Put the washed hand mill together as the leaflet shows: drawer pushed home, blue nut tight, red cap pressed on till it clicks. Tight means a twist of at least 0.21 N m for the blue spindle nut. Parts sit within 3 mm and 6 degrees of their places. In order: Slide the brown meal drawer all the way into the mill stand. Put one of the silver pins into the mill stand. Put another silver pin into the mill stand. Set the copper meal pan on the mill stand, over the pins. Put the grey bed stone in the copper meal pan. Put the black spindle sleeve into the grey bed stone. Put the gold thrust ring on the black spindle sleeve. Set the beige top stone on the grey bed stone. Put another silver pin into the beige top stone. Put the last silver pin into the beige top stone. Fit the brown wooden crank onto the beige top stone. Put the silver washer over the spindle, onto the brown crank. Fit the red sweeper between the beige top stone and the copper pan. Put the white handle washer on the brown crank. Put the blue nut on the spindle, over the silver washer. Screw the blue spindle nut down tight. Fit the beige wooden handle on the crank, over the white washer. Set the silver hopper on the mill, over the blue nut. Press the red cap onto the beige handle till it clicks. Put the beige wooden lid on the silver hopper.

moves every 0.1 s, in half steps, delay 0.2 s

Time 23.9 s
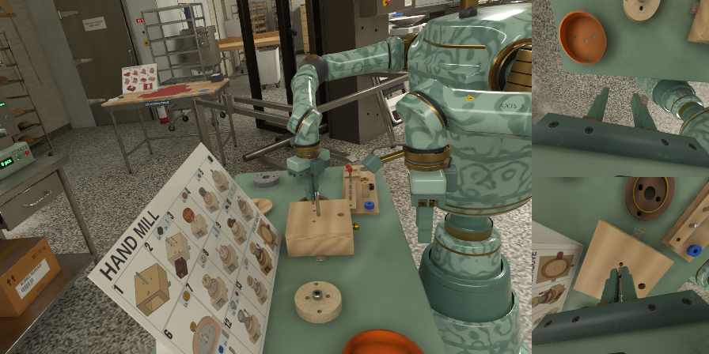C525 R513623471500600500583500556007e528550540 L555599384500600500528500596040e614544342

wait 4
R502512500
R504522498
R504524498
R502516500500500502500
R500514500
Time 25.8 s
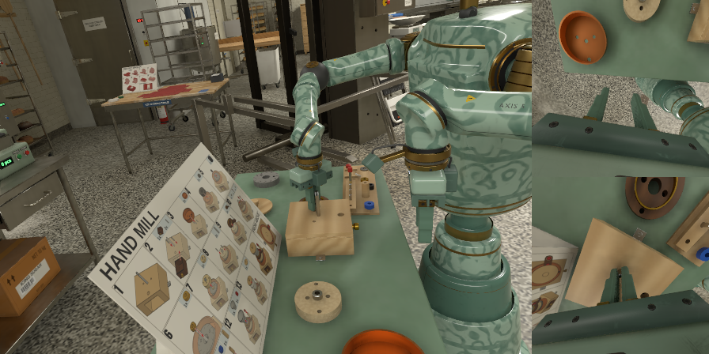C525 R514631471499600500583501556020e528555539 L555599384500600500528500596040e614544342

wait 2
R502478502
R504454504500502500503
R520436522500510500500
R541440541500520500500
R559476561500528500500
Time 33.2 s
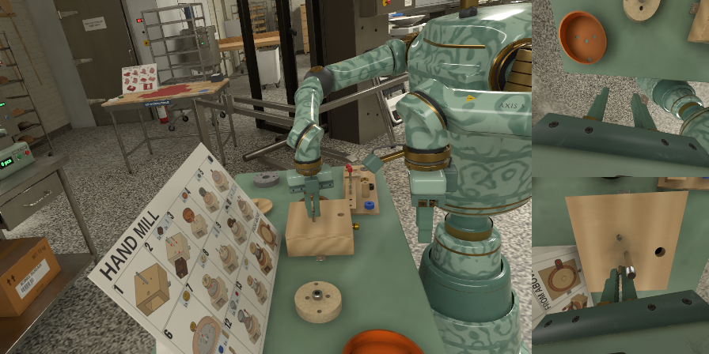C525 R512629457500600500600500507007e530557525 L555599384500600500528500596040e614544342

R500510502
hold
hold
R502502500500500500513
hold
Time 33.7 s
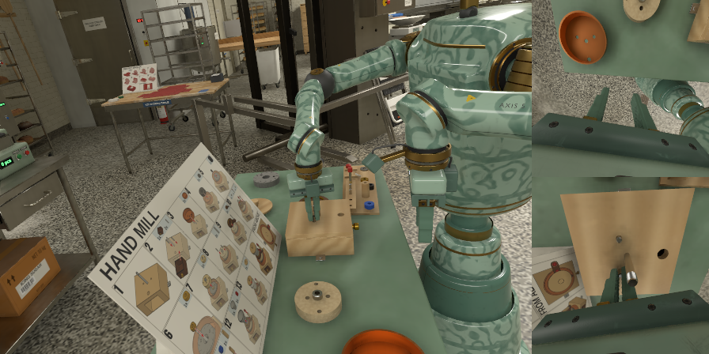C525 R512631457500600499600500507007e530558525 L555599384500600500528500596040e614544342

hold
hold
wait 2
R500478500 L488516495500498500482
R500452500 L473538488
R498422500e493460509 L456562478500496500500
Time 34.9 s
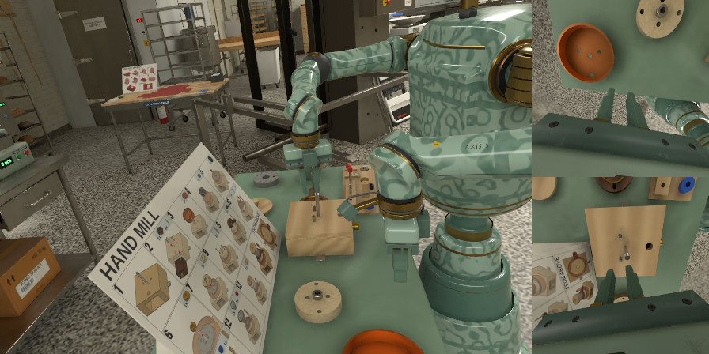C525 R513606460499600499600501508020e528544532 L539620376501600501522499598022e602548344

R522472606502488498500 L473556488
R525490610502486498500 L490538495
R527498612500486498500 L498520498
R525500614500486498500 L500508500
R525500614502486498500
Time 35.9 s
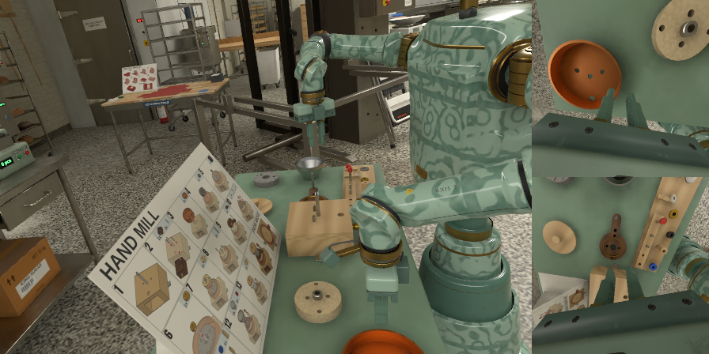C525 R523599512499600499595501530020e540536580 L533634373499600501520500598022e595552346

R525500612500486498500
R523500612502486500500
R524500606502486500500
R521500594502488498500
R515500569502492498500
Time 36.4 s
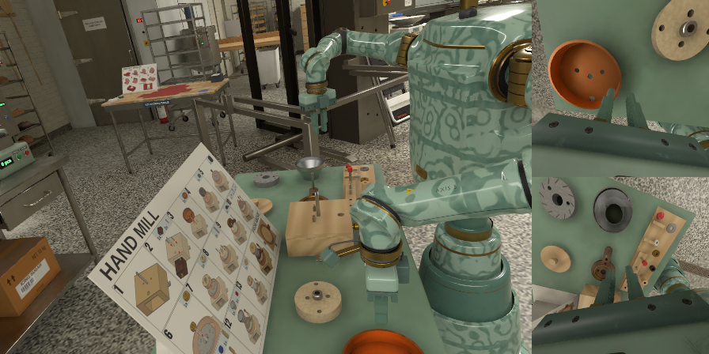C525 R529599541499600499591501542020e561538603 L533634374499600501520500598022e595552346

R510500547502494498500
R506500525
hold
hold
hold
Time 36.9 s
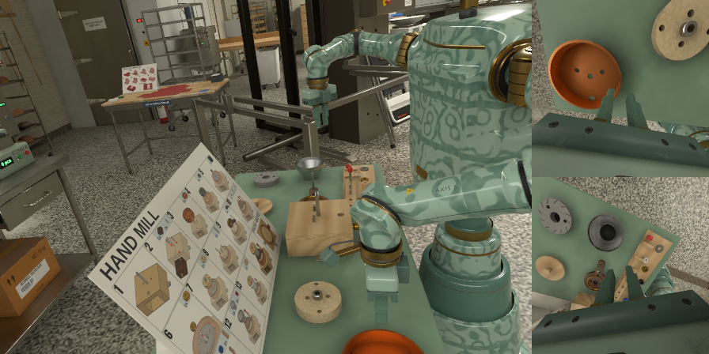C525 R532599554500600499588500547020e576542612 L533634374499600501520500598022e595552346

L500520498
L502540498498498498500
L502554498e479510508
L500554500500500500500e481514509
L500542498
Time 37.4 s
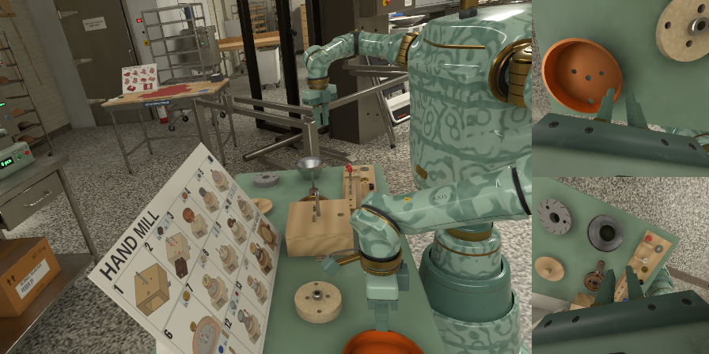C525 R532599554500600500588500547020e576542612 L533639373500600500519500598022e594553346

L502530500
L500516500
hold
hold
L502498500500500500478
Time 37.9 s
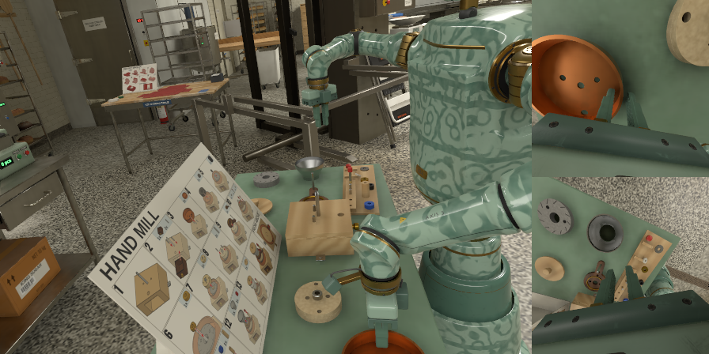C525 R532599554500600500588500547020e576542612 L533648373500600500519500598022e591557348

hold
hold
hold
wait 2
L500478504
L499456514
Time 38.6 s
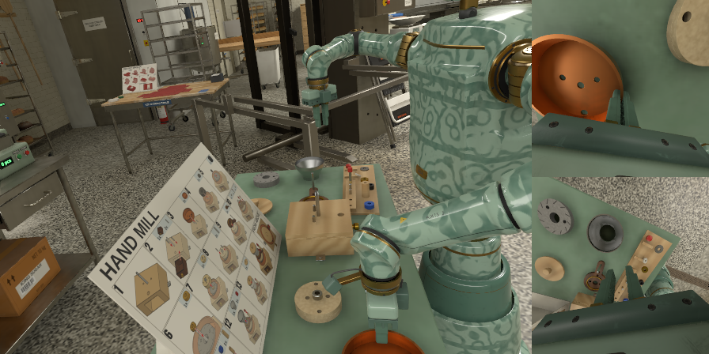C525 R532599554500600500588500547020e576542612 L533648373500600500519500598003e591557348

L492442546
L490440579498502500500
L486444603498504502500
L485450609
L487456609500504500500e435480535
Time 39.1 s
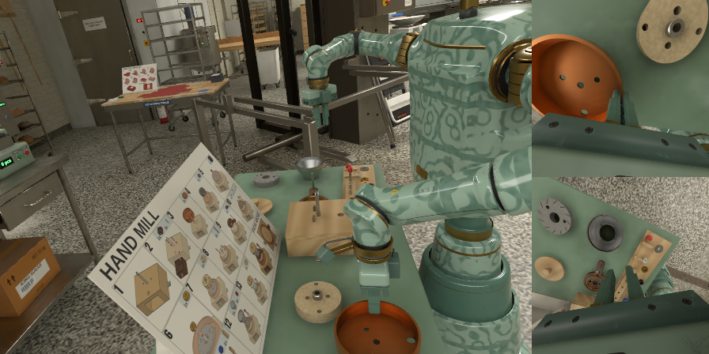C525 R532599554500600500588500547020e576542612 L531635387500600500520500598003e587553349

L487456609500504500500e431474541
L487456609500504500500
L487456611
L487454609500504502500
L488456607
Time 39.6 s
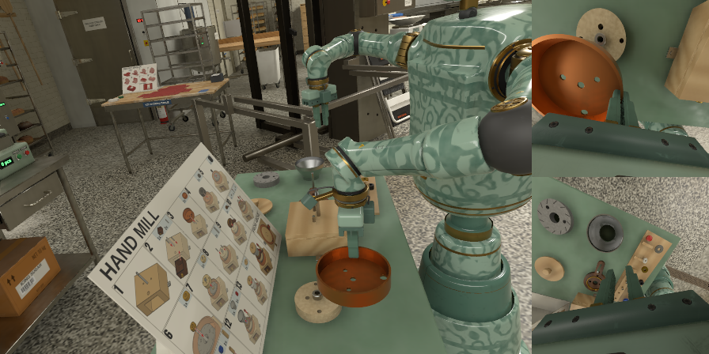C525 R532599554500600500588500547020e576542612 L528626413500600500522500597003e573548357

L488456607500504500500
L487456609500504500500
L487456609500504502500
L487456609
L488456607498504502500
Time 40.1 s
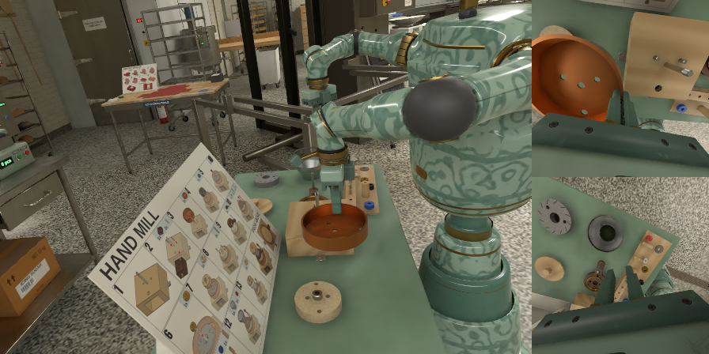C525 R532599554500600500588500547020e576542612 L525615442500600501525499597003e556542375

L488456607
L488456607500504502500
L490462604
L491488584500502502500
L493516558
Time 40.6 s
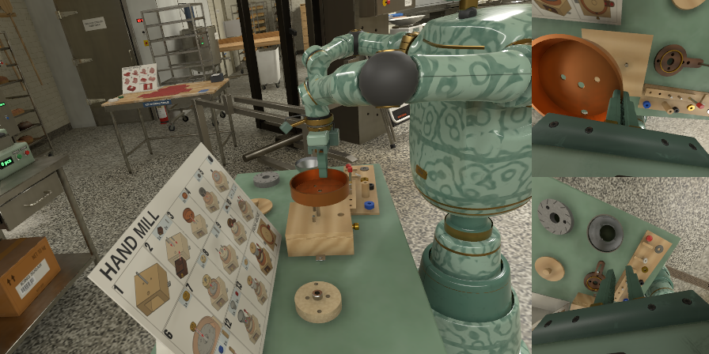C525 R532599554500600500588500547020e576542612 L522604470500600500528500596003e545534400

L498526528500502500500
L500518506
L500510498
hold
hold
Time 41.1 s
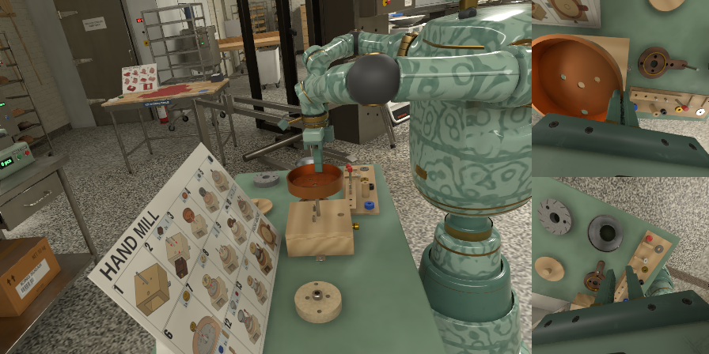C525 R532599554500600500588500547020e576542612 L521607481500600501529499596003e543537413

hold
L500498498498500502500
hold
L502498498
hold
hold
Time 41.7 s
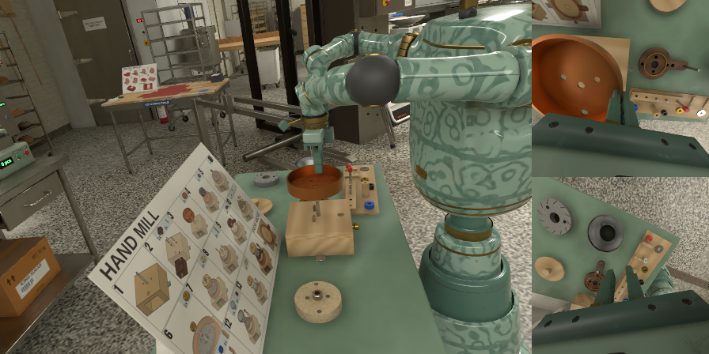C525 R532599554500600500588500547020e576542612 L521608481500600500529500596003e543537413

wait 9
L504504498498498500500
L506512500
L504514500498498502500
L502512500
L502510500
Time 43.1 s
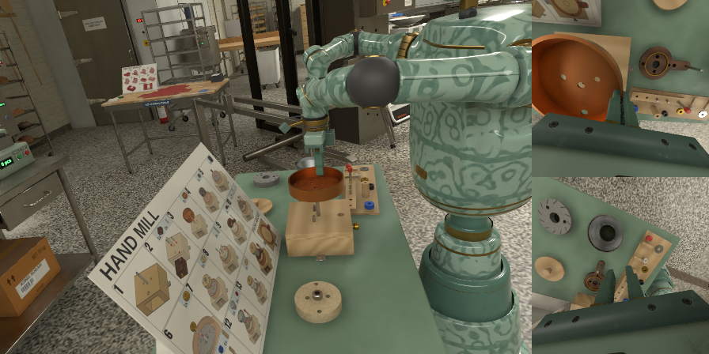C525 R532599554500600500588500547020e576542612 L521610481500600500528500596003e543538413

L502510500498500500500
hold
L502500498
hold
hold
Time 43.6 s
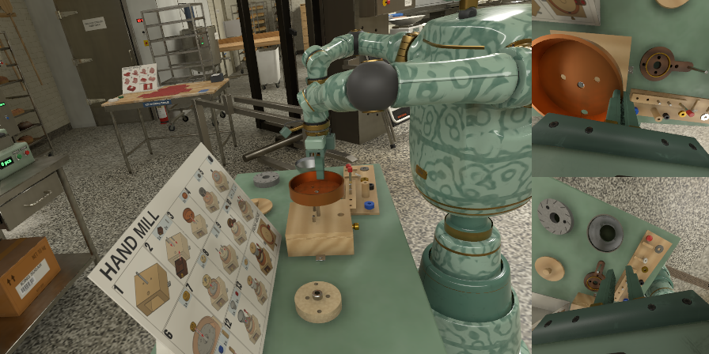C525 R532599554500600500588500547020e576542612 L521613481499600500528500596003e542540414

L502514500
L502530500
L502546498
L502550498
L502542498
L502530498
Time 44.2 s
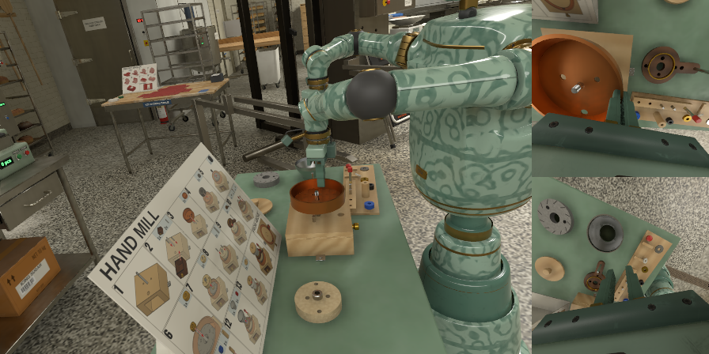C525 R532599554500600500588500547020e576542612 L521620481499600500528500596003e542543414

L502522498
L502518498
L502518498
L502518498
L502510498
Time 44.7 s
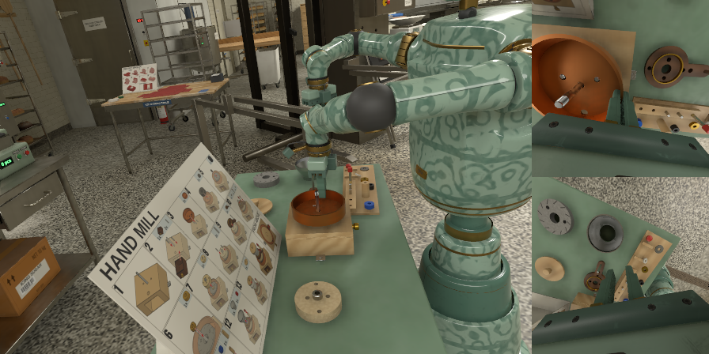C525 R532599554500600500588500547020e576542612 L521628481499600500528500596003e542549415

hold
L502498498
hold
L502500498500500500515
hold
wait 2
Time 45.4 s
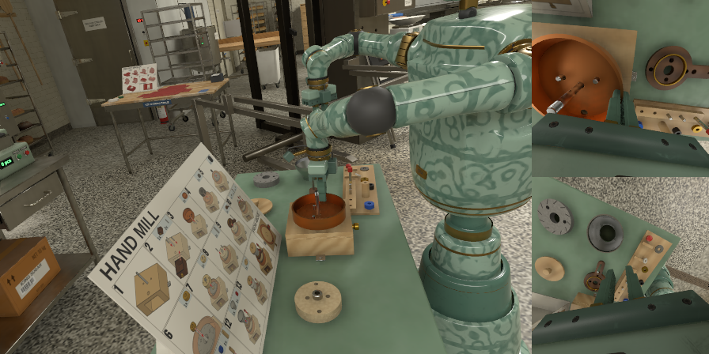C525 R532599554500600500588500547020e576542612 L521630481499600500528500596003e542551415

hold
hold
hold
hold
R484512503500506500540 L500480500
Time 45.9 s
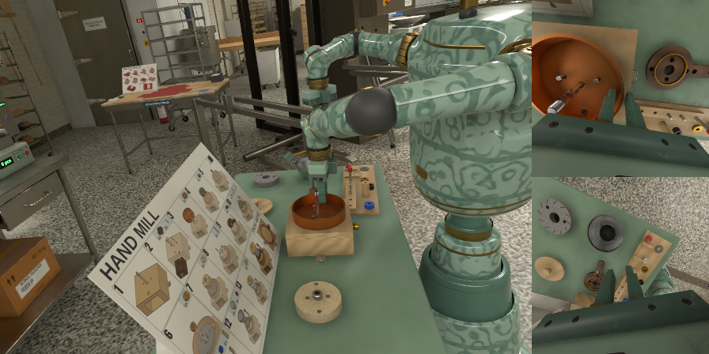C525 R532599554500600500588500547020e576542612 L521630481499600500528500596018e542551415

R461528507500514502540 L500456500
R437546511500522502540 L500428498
R419558516500528500540 L502408494
R408566517500534500540 L508402475
R406566517502534502522 L516410453
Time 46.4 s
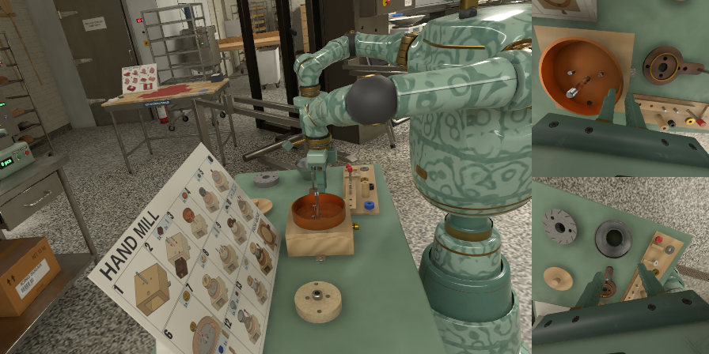C525 R523606556500600500593500537074e572542610 L522620480499600500528500596018e542546414

R406566517502534502500 L524434428
R406566517500534502500 L531458408
R404566517500534504500 L534480398
R406566517502534504500 L536490397
R412562517502532504500 L536494395
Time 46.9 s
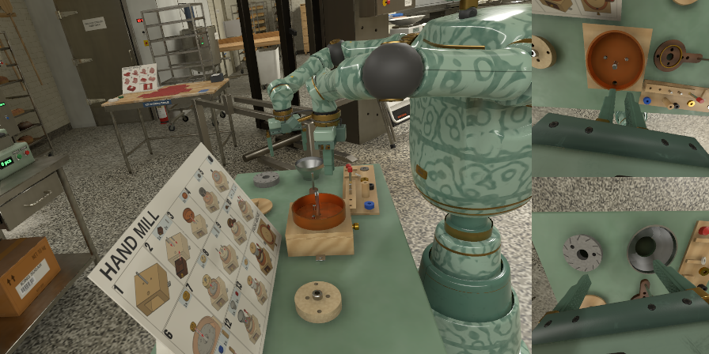C525 R498623560501600499600499507110e557547601 L527602464499600500528500596018e546531399

R421554514500528504500 L536494395
R439540511500520504500 L536496395e559508406
R461524507502514502500 L536496397e569512407
R480512504 L536494395498498498500
R492506501 L538494395
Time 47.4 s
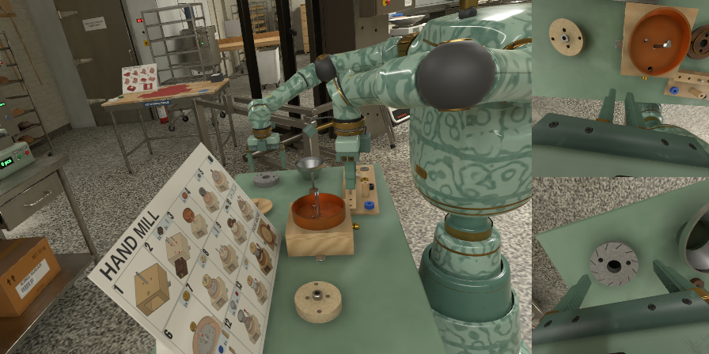C525 R479637564500600499599499483110e544556586 L536601437499600500528500596018e559531373

R498500502500502502500 L536496395498500498500
L536496395
L536496397
L536496397
L534496404
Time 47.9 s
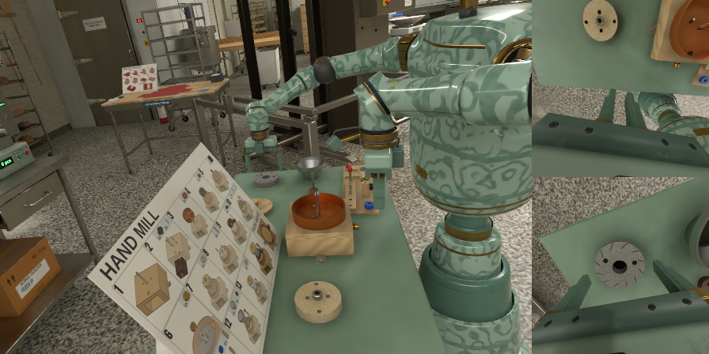C525 R477638564500600500598500480110e542558584 L544599410499600500528500596018e583534352

L531496414
L523498436
L515500457
L508500479
hold
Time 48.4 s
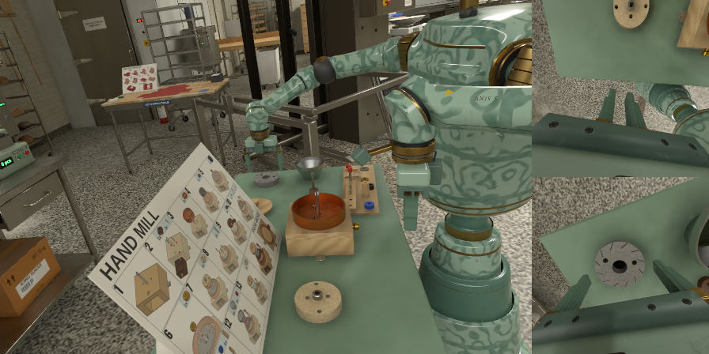C525 R477638564500600500598500480110e542558584 L552598389499600500528500596018e608541342

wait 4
R500498500
hold
hold
hold
R500512498
R498526498
R498538498500498500500
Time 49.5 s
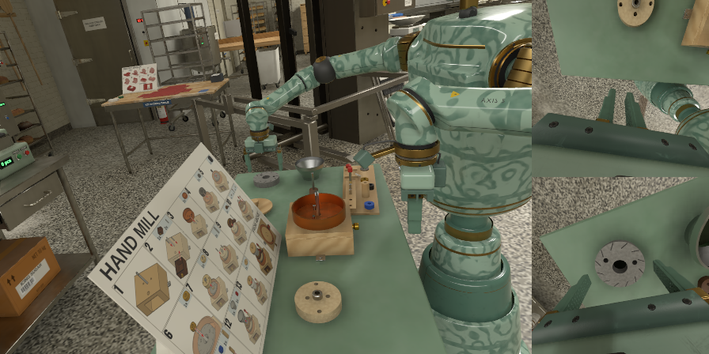C525 R477638564500600500598500480110e542558584 L552598388500600500528500596018e609542342

R498538498
R500532500
R500520500
R500508500
hold
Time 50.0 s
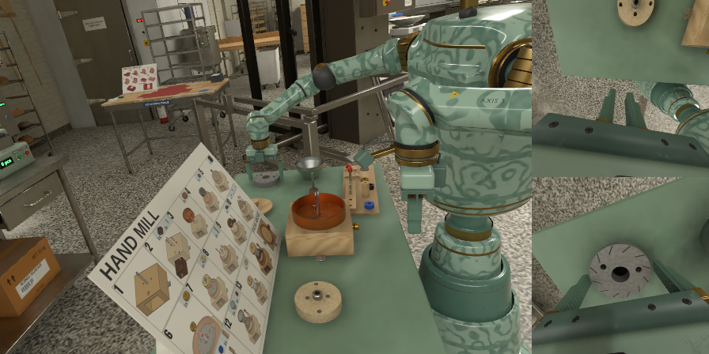C525 R476647563500600500598500481110e541563580 L552598388500600500528500596018e609542342

hold
R502500500500500500478
hold
hold
hold
hold
